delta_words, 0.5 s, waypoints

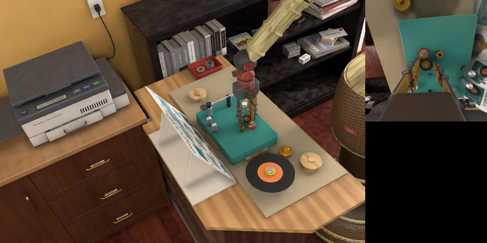R 114 1108 1102, -1 100 -1, -91 -1 -42, 38. Camera 1207, -9 71 70, 99 13 0

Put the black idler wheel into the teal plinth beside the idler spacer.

R tipaway 0 open 11
